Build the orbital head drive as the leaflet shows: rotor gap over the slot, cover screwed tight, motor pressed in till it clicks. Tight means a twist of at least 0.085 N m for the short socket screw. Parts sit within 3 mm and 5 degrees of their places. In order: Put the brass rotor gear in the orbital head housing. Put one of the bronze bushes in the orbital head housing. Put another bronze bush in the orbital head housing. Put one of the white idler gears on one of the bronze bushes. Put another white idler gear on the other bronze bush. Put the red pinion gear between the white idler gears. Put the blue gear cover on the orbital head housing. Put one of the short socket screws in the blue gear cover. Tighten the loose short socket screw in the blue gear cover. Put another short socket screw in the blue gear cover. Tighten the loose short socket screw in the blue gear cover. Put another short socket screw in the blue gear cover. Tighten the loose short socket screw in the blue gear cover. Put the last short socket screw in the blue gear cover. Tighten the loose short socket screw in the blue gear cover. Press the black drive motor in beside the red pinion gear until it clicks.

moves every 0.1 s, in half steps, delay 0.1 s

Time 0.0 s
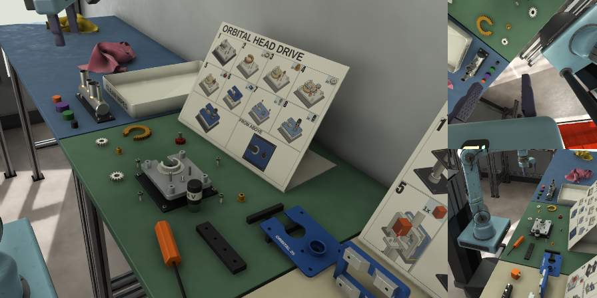C531 R426560446509600504497504400072e400511366

hold
B500495496
B500483486
B500467474
B501454464
B502449460
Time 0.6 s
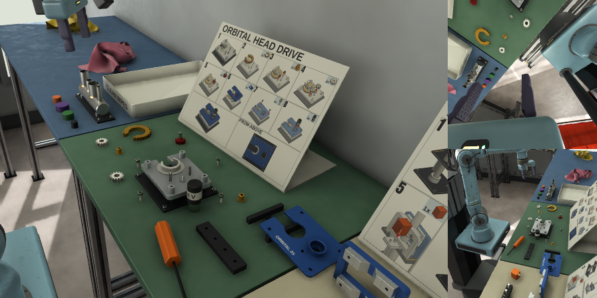C531 R435560436509600503491504400072e404511359

B503451461
B504458466
B504470475
B503486488
hold
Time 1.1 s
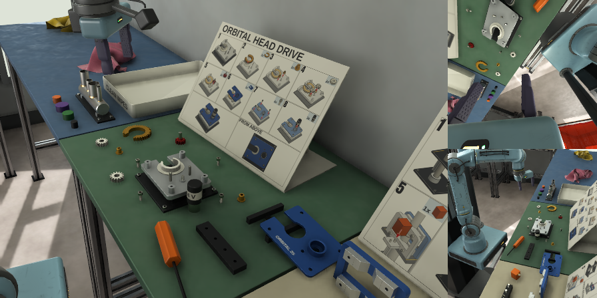C531 R458560411509600503479504402072e418511338

hold
hold
hold
hold
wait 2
R501500504500498500500
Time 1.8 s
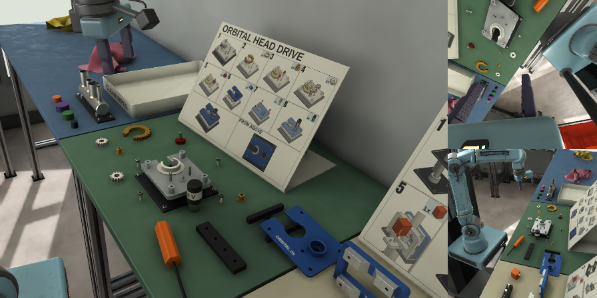C531 R458560412510600502479504402072e418511338

R502502510498496498500
R503506516496492499500
R504508524495488497500
R505510532493486497500
R504512538493482497500
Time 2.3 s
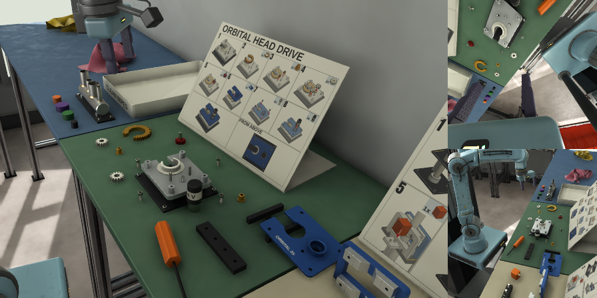C531 R458561416511599500487502401072e420511341

R505516544491478495500
R504518550491476495500
R505522558491474497500
R506524560491472497500e537512557
R504528564489468498500
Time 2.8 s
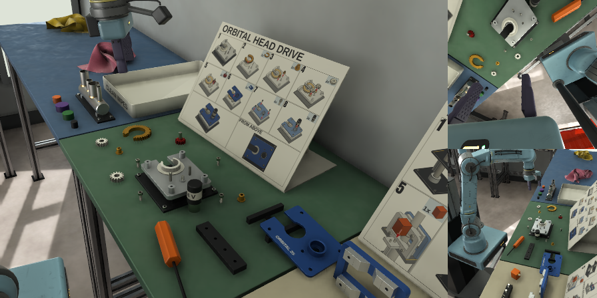C531 R459566430515599495508494401072e426512353

R507534568490468500500
R501536571492466501500e543522564
R502538573494464501500e547526563
R503540570494466503500e546530561
R499542571495466505500e547534563
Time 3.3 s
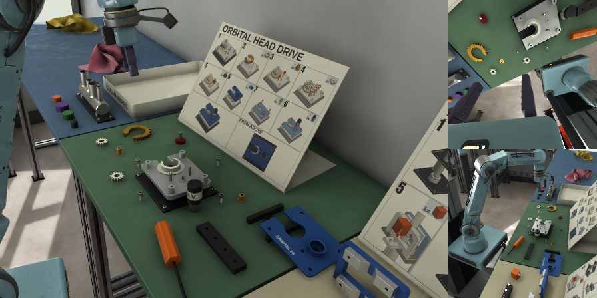C531 R460575449517598492539486409072e438518371

R499542569497468505500e546538559
R501544567499468506500e546542558
R502544561499470508500e543542552
R501542559499470508500e542544550
R501540555501474508500e542544546
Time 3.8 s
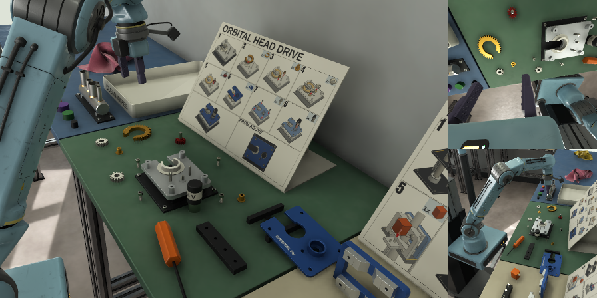C531 R460587467513599493565486425072e450529387

R502540550502476510500e539546542
R503538546504478510500e536546537
R502534540503482508500e531542531
R504530536503484508500e529540528
R505528532503486508500e526536524
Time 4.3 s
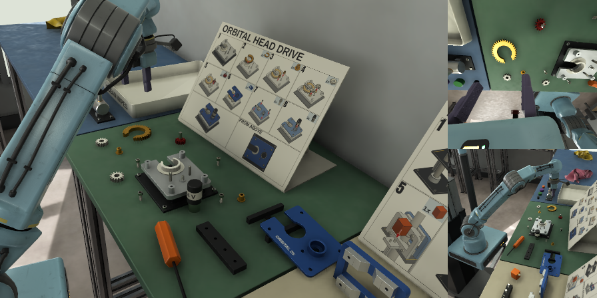C531 R460597479506600497580493440072e460541399

R504524526503490508500e521532519
R503520520503492506500e519526515
R503516516503492504500e514522512
R504512512502494502500e509516509
R503508506500498502500e507510505
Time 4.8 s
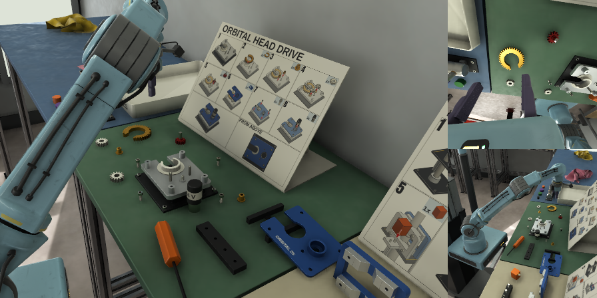C531 R461602485501600500585499448072e465549404

hold
R500500500
hold
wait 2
R500508502
R500538502500498500500
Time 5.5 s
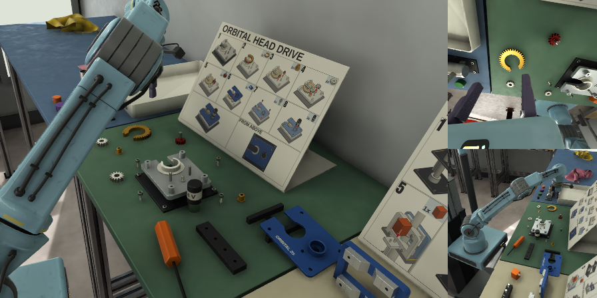C531 R461603486500600500585500448072e466550405

R502568502
R502582500
R502578500
R500562500
R500540502
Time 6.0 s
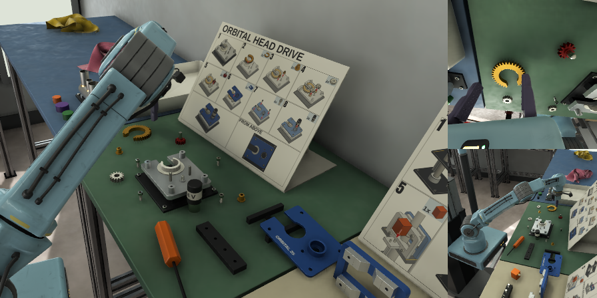C531 R462621486500600500586500449072e471556406

R500522500
R502508500
hold
R500500500
hold
hold
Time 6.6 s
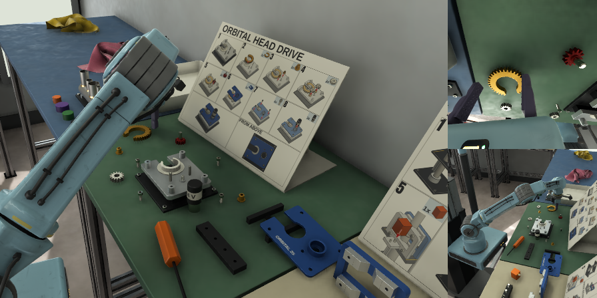C531 R462626486500600500586500449072e472558407

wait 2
R498516500
R498530500
R498530502500500502500
R496520503
hold
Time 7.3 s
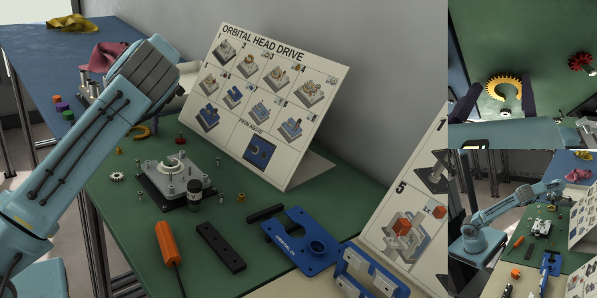C531 R462630486500600500586500449072e473560408

R498504500
hold
R500500500500500500497
hold
R500500500500500500460
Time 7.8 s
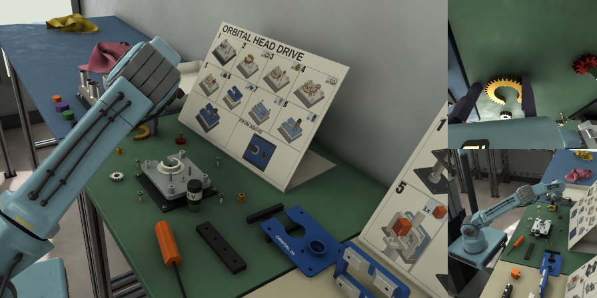C531 R461631487499600500586501449070e473561408

R500500500500500500460
R500500500500500500490
R500500500500500500490
R500500500500500500490
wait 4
R501482494500508500500
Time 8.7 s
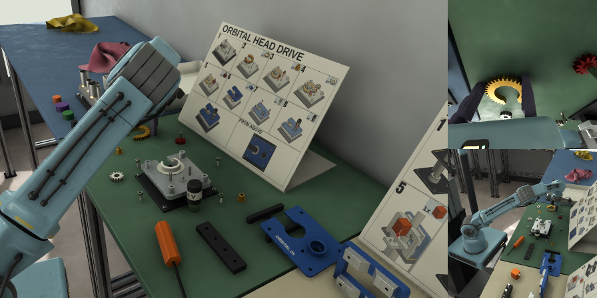C531 R461631487499600500586501449065e473561408

R504464485500518500500e503478481
R508456462500534500500e510462462
R515460443500550500500e511450444
R516466433500558500500
R516476433500562500500
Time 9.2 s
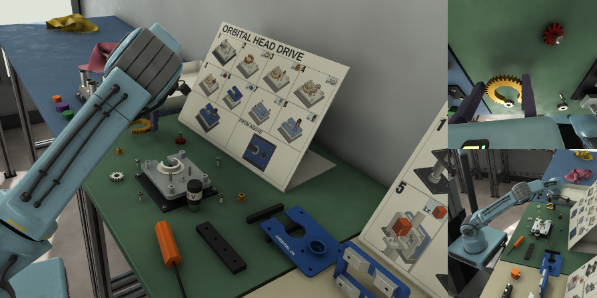C531 R464623477500600501566500425065e474553400

R516482437498562500500
R514484437500562502500
R513486441500560502500
R515484439500562500500
R515484441500562500500
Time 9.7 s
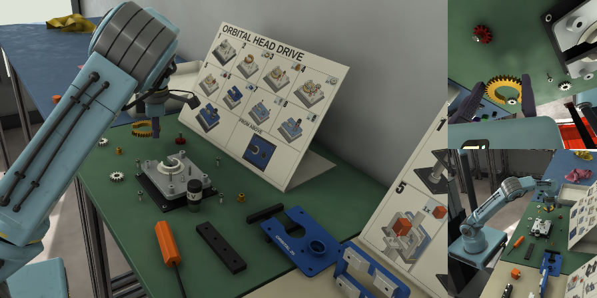C531 R468618460500600501514501401065e474540385

R513484441500562500500e486464450
R515484441500562500500
R515484441500560500500
R514484437500562500500
R516486433500562500500
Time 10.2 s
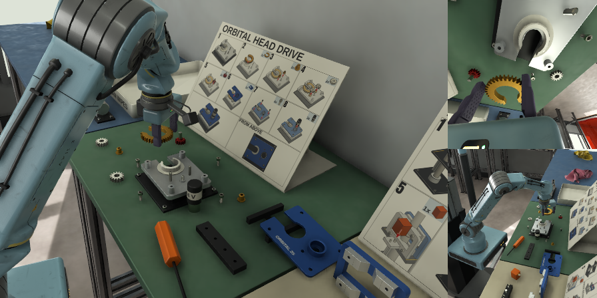C531 R472614444501600501457501410065e469530371

R517490428500560500500
R517496430500556500500
R514510445500544500500
R507522467500528500500
R504520485500514500500
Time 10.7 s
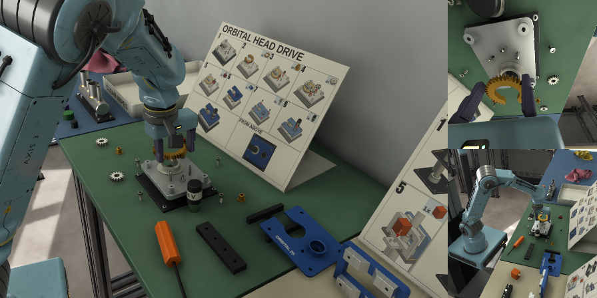C531 R476615427501600500419501441065e460522359

hold
hold
hold
hold
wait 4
R496510501
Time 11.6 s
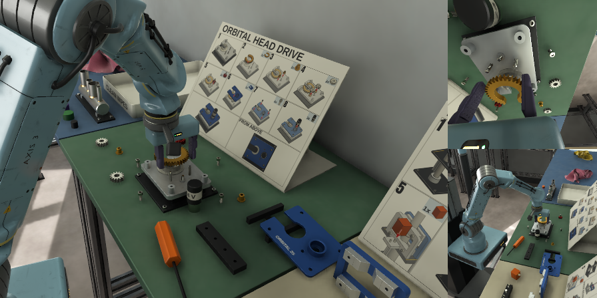C531 R476616426501600500417501444065e460522359

R496518499
R498516500
R500510500500498500500
R500508500
R500508500500500500500
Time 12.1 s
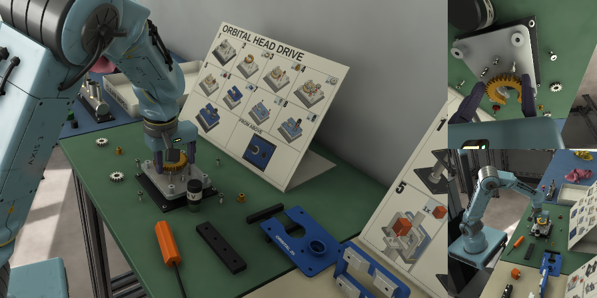C531 R476620426501600500418501443065e462522360

hold
hold
hold
R500506500
R498512500
hold
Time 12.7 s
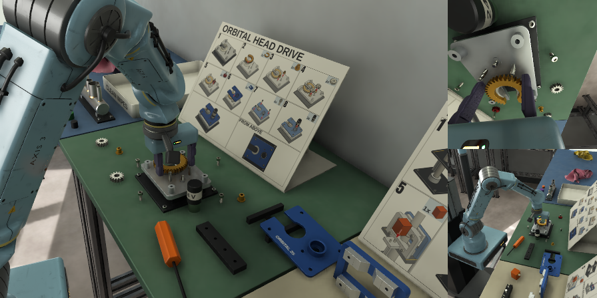C531 R476621426501600500418501443065e462523361

R498502500
hold
hold
R500500502500500500510
R500500502500500500504
R500500500
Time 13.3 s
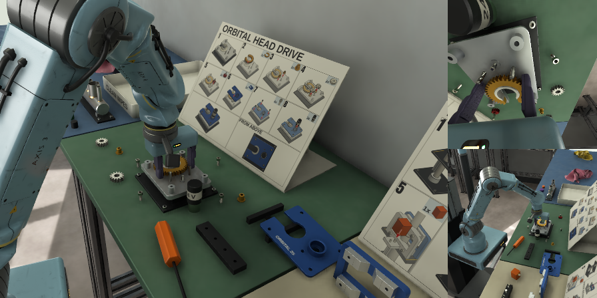C531 R476623426501600500417501444066e463523362

R500500500
hold
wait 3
R498488498
R500474498498498500500
R508456497496488499500
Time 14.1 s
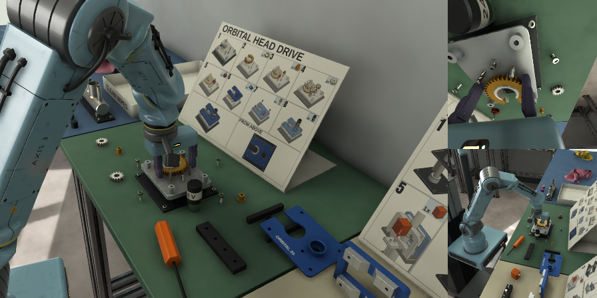C531 R476622426501600500417501444069e462523361

R521450495493478495500
R541462491493470493500
R557486489491466493460
R565500486491464491460
R559506487490464489460
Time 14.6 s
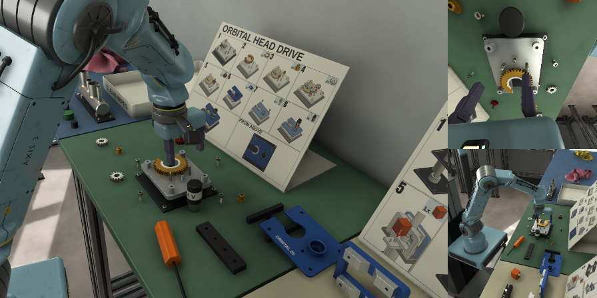C531 R484612424506600495432500427069e461522358

R559508489492464489460
R557510491492466489500
R557510489494464487500e524512496
R555510491494464487500
R559512491496464488500
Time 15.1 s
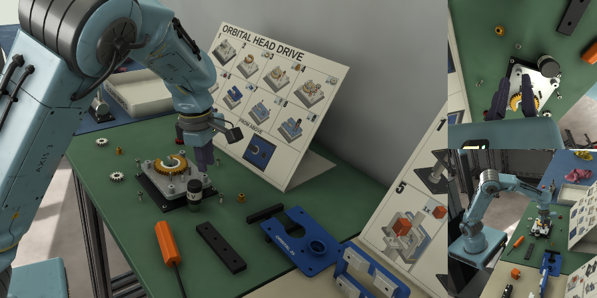C531 R500614422518598492460500409022e467525358

R560514492496464488500
R561520490498466486500
R559528491498468488500
R543532493498474490500
R528532496501482494500
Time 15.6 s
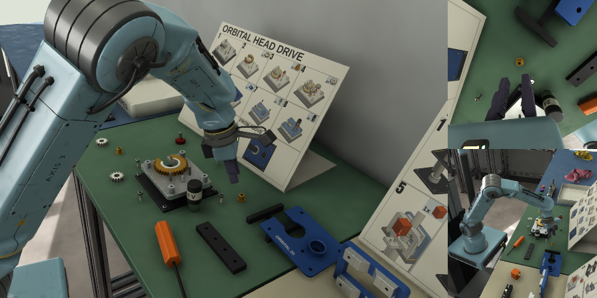C531 R516619419531595497492499400022e474528357

R512520498501490496500
hold
hold
hold
hold
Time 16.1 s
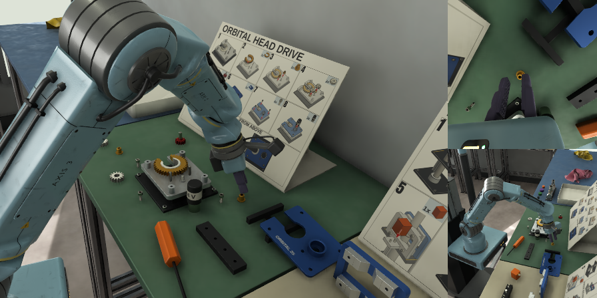C531 R520624419535594500500499400022e476530357

R498518500
R498532498
R498532500
R499520504
R499512504
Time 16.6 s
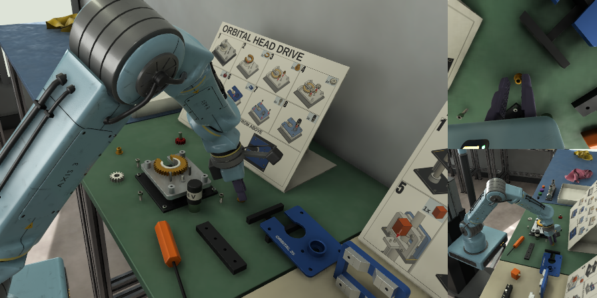C531 R519629419535594500500500400022e478532358

hold
hold
R500498500500500500495
hold
hold
hold
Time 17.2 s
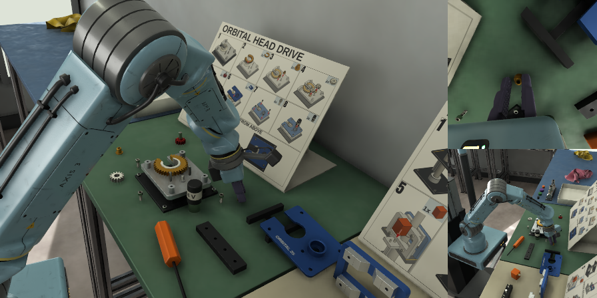C531 R519630419535594500500500400017e479532359

R500500500500500500484
hold
hold
hold
hold
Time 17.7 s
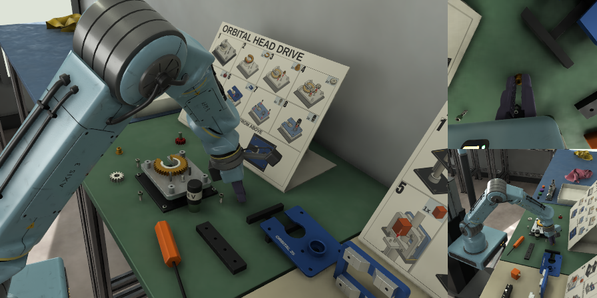C531 R519630419535594500500500400011e479532359

hold
R496484501500502500500
R488464504500504500500
R467450511500510500500
R446446519500514500500
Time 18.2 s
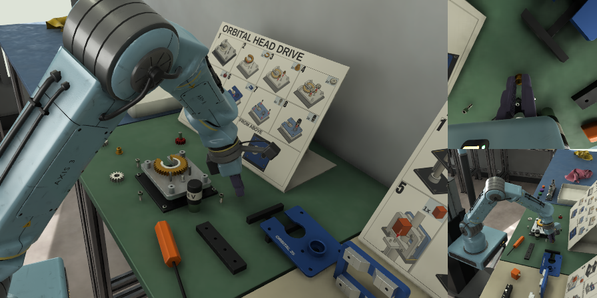C531 R517625420535594499498500400010e477531359

R427448526500518500500
R417452527500520500500
R413462528498518500500e458482515
R419474527498516500500
R444498519500512500500
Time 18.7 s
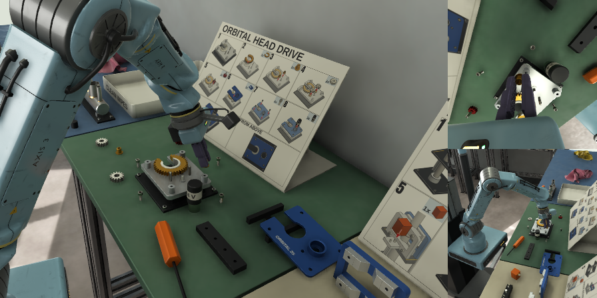C531 R497613426534594493481499402010e464524361

R469516511500506502500
R488518504500504502500
hold
hold
hold
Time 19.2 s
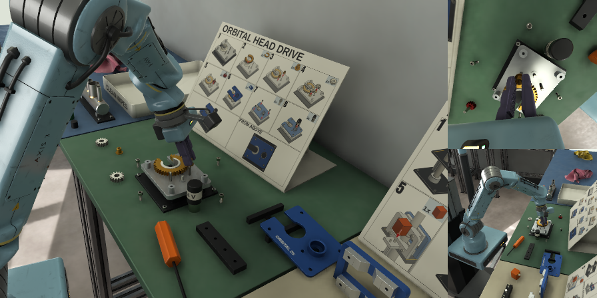C531 R491615428533594491476500403010e462524365

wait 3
R500502500
R500506500500500498500
R500508500
R500508500
R502510500
hold
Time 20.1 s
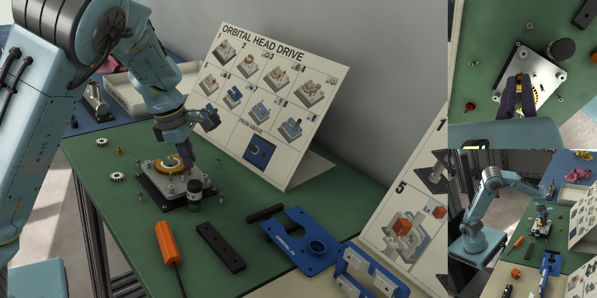C531 R491616428534594491476500403010e462524365

R500506500
hold
hold
R500498500
R500490500
